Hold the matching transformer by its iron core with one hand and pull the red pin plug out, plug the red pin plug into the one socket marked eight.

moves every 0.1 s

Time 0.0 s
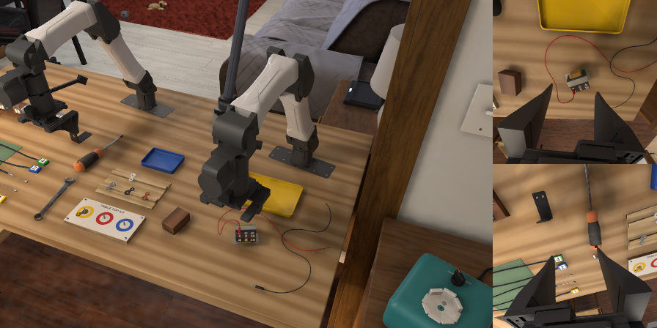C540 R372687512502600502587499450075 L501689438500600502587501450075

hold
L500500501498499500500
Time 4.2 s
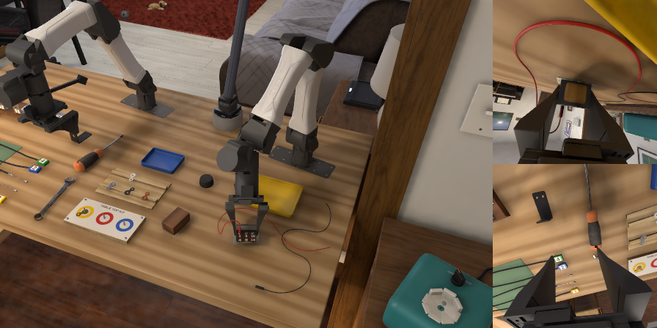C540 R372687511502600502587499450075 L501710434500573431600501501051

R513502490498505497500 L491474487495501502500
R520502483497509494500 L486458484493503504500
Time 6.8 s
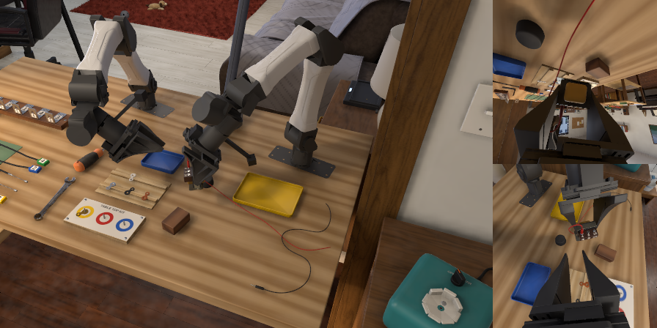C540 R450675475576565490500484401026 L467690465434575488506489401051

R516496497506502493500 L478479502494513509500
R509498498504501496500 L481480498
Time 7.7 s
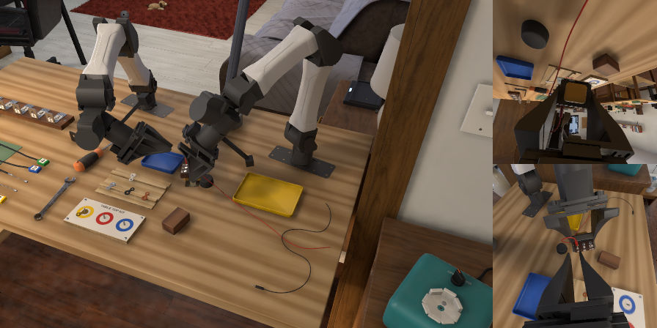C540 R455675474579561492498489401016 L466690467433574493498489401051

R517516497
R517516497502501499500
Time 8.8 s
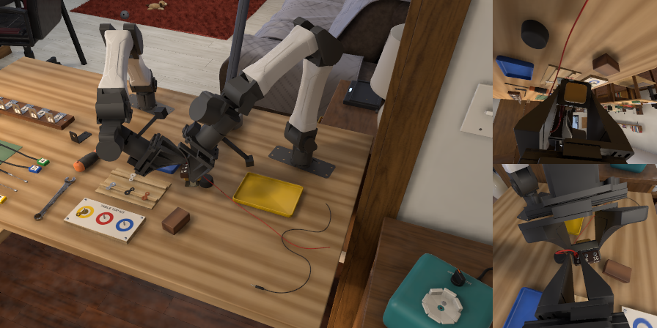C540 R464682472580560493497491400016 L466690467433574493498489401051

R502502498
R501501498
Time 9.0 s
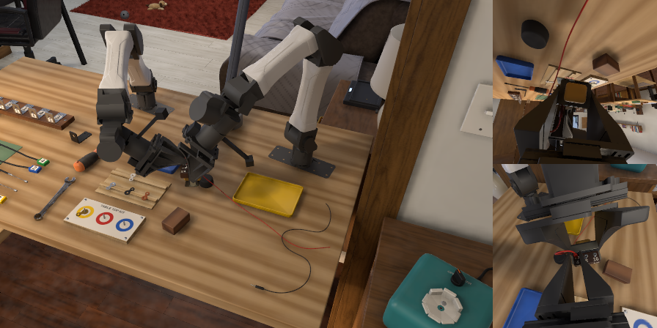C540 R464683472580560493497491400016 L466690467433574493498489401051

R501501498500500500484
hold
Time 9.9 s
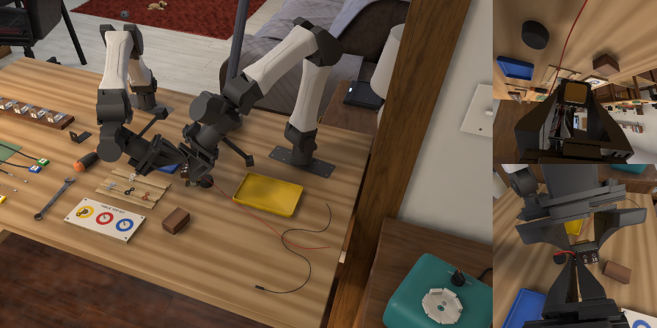C540 R464682472581558492497490401005 L466691467434575492498488401051

R509456504488496488500 L512515501502499493500
R507449502487497488500 L514518504502499491500
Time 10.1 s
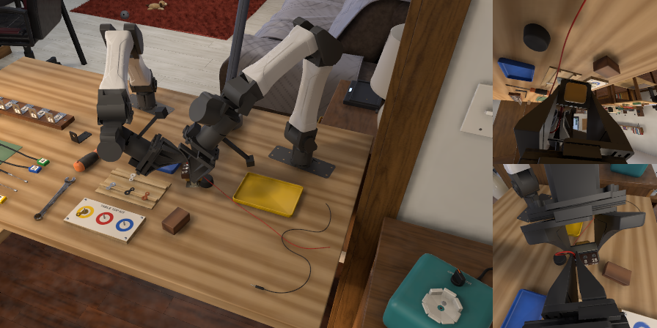C540 R465680472582556491498488401005 L467692467436576493498489401051

R508446502488496487500 L516519505503499490500
R505458501493497491500 L510511502
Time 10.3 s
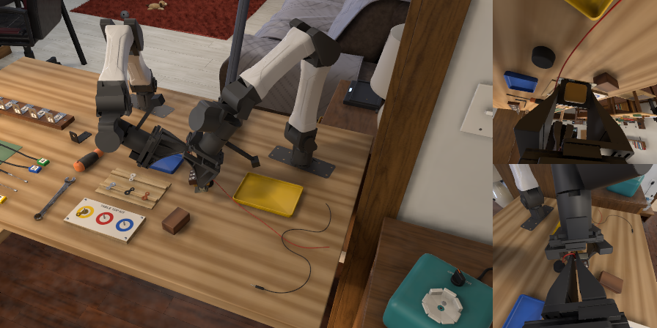C540 R466672472586550489499482402005 L472698470444583496499495400051

R502477502501499496500 L497496497498500502500
R502485502504499499500 L489487493495500507500
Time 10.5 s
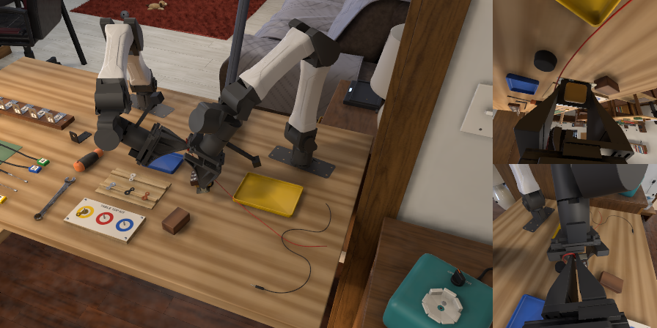C540 R465671472585551491498486401005 L472697470444583496499494400051

R502490500504499500500 L484482492494501509500
R502498497502500502500 L480477489493501512500
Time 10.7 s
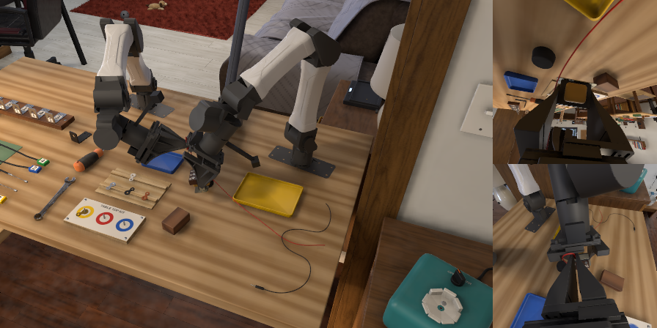C540 R465671472584553492498488401005 L471696469442581495498493400051

R501506495501501503500 L476471489493502514500
R498512491501501504500 L474468490493502515500
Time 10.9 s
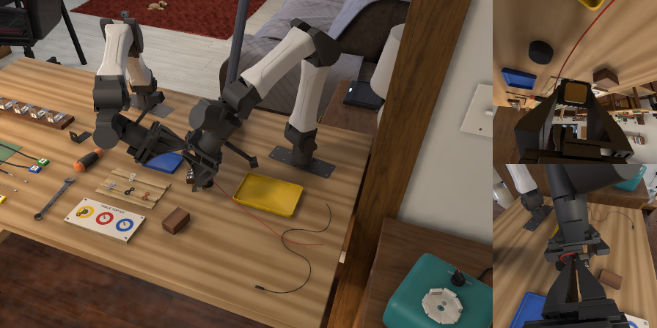C540 R464671471583555491497488401005 L469695469439579494498491400051

R499516491502501505500 L474466490493502515500
R499516493502501504500 L476466489493502514500
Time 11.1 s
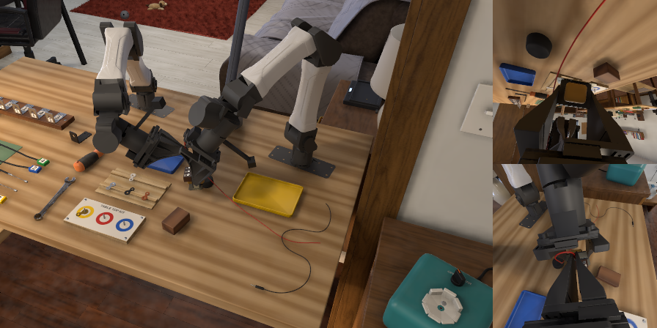C540 R464674469581558491497489401005 L467693468436577494498490401051

R498513495502501503500 L478468490493502513500
hold
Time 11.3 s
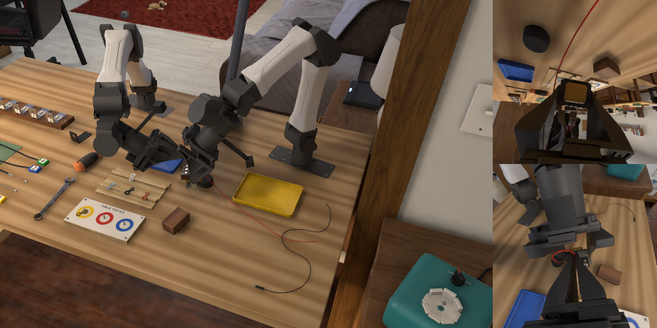C540 R464676468580559492497490401005 L466691468435575493498489401051

R499504498501500501500
R499502499
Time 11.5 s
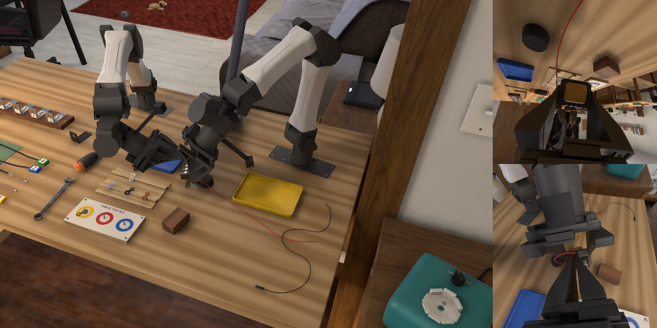C540 R464677468580559492497490401005 L466691468435575493498489401051

L484476492
hold
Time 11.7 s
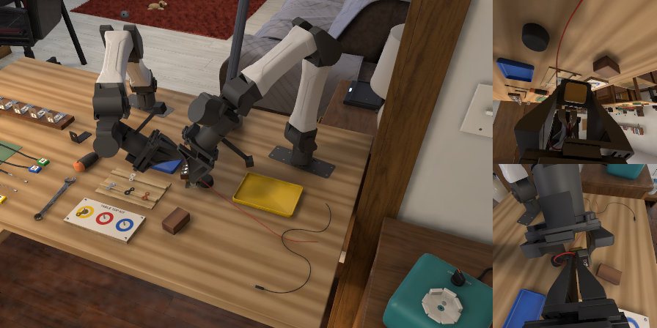C540 R464676468580559492497490401005 L466691467434575493498489401051

hold
R498506500
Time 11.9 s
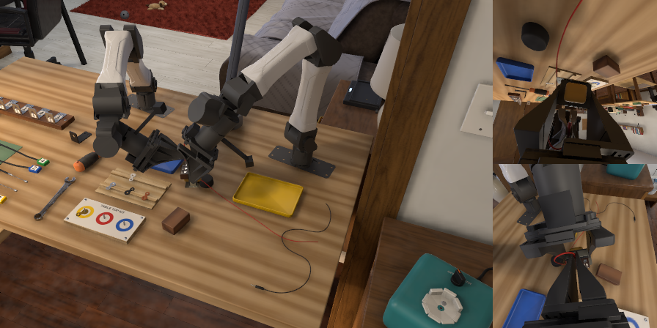C540 R464676468580559492497490401005 L466691467434575493498489401051

R497509501501500500500
R498510501
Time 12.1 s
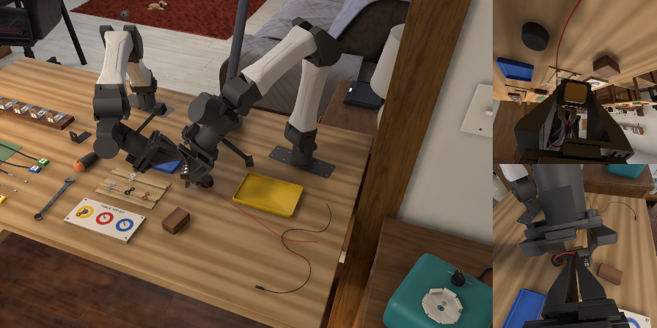C540 R463678469580559492497490400005 L466691467434575493498489401051

R498509500
R498506499
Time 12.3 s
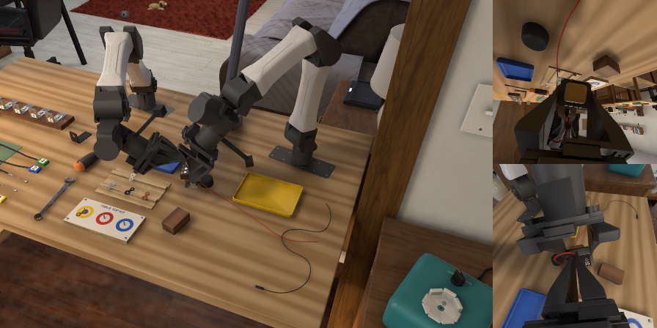C540 R463679469580559492497491400005 L466691467434575493498489401051

hold
hold
R498503497
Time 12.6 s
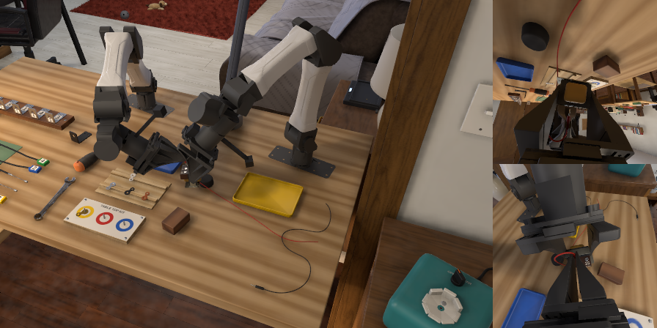C540 R463679469580559492497491400005 L466691467434575493498489401051

R497503495
R498505495
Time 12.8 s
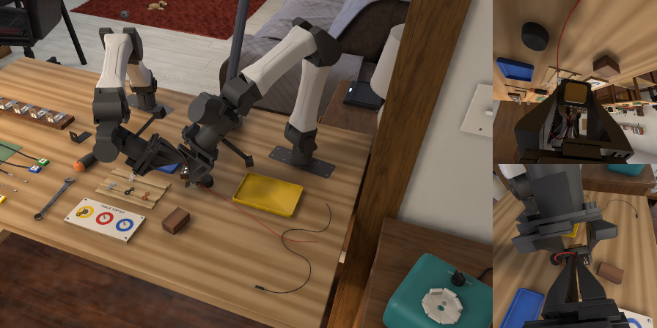C540 R463680468580559492497491400005 L466691467434575493498489401051

R499506497
hold
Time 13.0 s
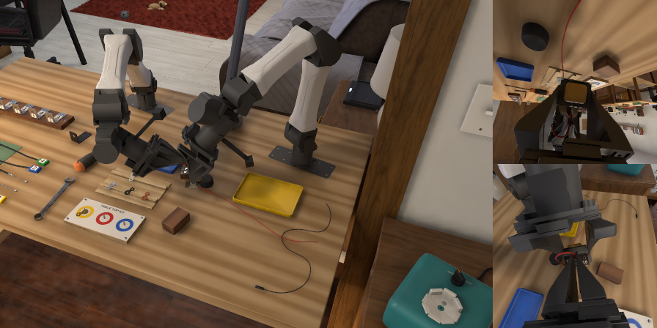C540 R463680467580559492497491400005 L466691467434575493498489401051

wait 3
R498504500
R498504501500501501500
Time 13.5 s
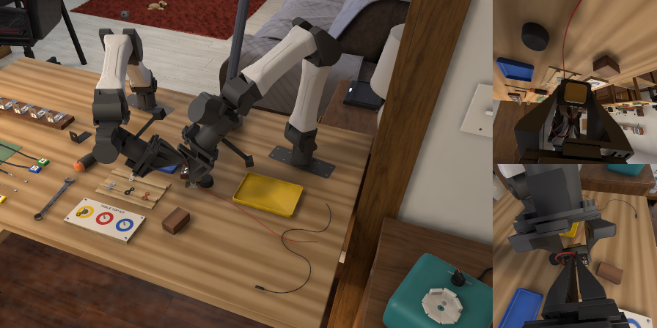C540 R463680467580559492497491400005 L466691467434575493498489401051

R499506502501501502500
R498507502
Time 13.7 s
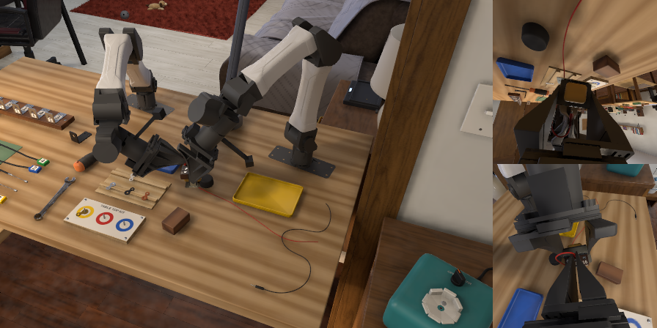C540 R464680468580559492497490401005 L466691467434575493498489401051

hold
hold
R500506502
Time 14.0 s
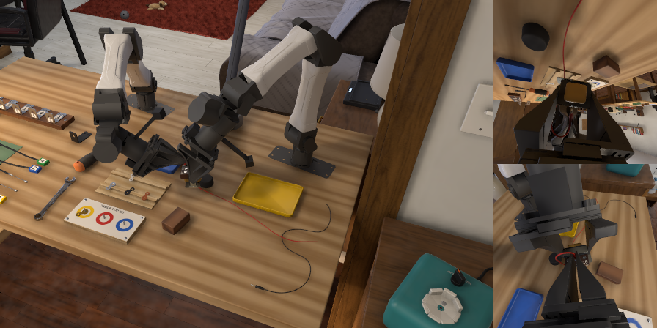C540 R463680468580559492497490401005 L466691467434575493498489401051

R503505503501500502500
R502506503
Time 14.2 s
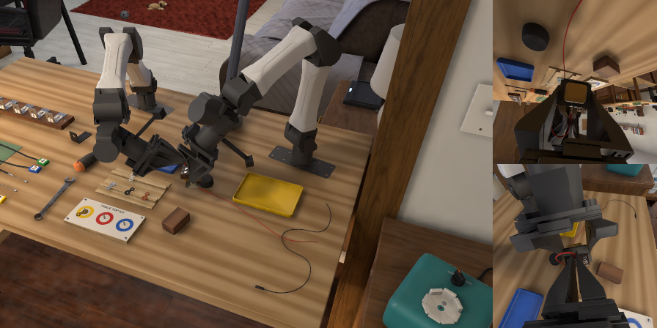C540 R464680468580559492497490401005 L466691467435575493498489401051

R502507503
hold
